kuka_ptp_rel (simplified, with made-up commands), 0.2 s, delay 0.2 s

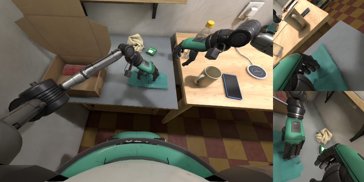R joints 54 74 -54 119 77 -48 0, 479 -206 172, 5 5 -100, 74 67 7, 30, tips 15 24 124, 21 69 125, 4 70 125, -12 70 122, -28 72 110. L joints 53 18 -62 80 73 -63 -51, 473 -60 32, 5 -1 -100, 8 100 -1, 71, tips 15 -3 125, 21 -89 126, 4 -90 126, -13 -89 122, -28 -90 109. Torso joints 232. Base. Head 0 55. Camera 129 0 543, 46 0 -89, 0 -100 0

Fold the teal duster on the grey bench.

R: PTP_REL {A1 -0.02, A2 0.02, A3 0.01, A4 -0.03, A5 0.05, A6 0.03, A7 -0.06}
R: GRIP(30.2)
L: PTP_REL {A1 -1.97, A2 2.22, A3 -0.72, A4 5.57, A5 -4.49, A6 2.11, A7 4.38}
L: GRIP(70.8)
